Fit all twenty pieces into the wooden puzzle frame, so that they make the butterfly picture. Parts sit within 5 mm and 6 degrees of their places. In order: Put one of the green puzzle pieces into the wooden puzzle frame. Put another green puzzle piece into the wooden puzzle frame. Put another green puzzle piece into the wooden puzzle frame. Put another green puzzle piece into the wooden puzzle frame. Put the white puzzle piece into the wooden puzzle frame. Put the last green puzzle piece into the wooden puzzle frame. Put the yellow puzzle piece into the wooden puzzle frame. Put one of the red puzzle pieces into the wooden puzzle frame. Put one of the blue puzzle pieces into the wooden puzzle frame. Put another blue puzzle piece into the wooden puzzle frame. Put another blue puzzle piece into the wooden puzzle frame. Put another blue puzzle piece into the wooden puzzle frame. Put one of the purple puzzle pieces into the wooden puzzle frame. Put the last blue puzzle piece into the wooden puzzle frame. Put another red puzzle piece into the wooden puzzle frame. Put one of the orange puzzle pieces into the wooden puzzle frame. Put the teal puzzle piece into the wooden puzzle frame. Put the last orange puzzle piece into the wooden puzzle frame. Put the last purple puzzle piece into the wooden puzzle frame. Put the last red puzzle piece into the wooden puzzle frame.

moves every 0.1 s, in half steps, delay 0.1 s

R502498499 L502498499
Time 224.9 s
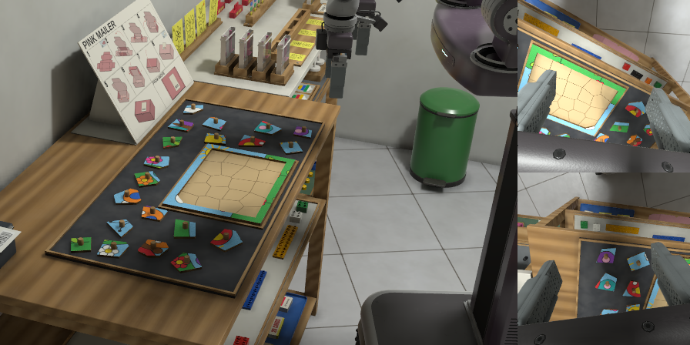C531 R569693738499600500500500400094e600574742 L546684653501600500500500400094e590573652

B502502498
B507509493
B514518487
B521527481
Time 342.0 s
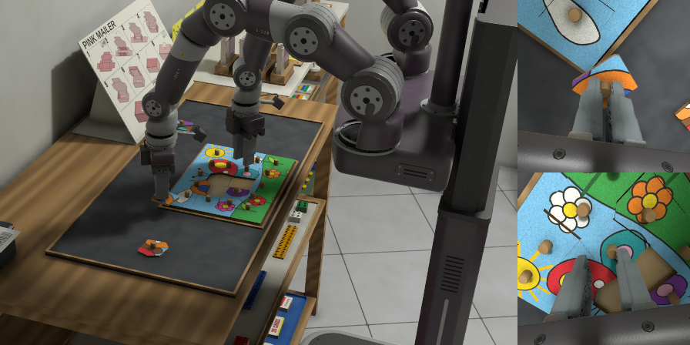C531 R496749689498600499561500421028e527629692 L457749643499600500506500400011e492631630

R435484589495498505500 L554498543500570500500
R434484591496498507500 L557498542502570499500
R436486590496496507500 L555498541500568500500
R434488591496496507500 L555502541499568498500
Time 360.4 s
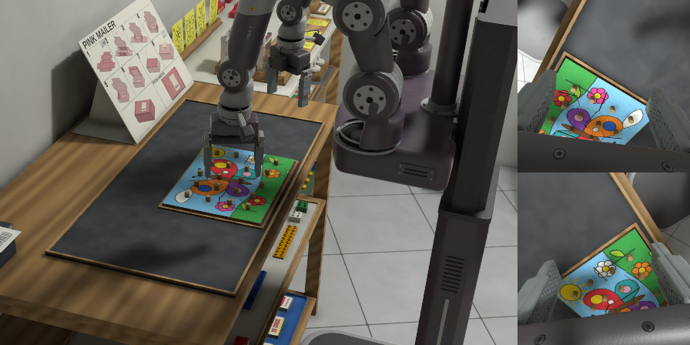C531 R524720714500600499572500430094e554601704 L494721620500600500400500490094e518598613

hold
hold
hold
hold
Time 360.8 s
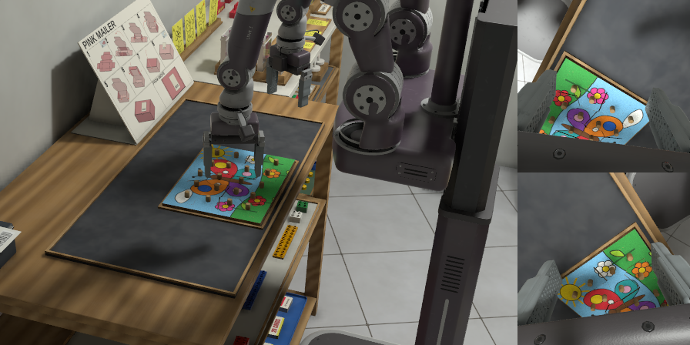C531 R524720714500600499572500430094e554601704 L494721620500600500400500490094e518598613

done
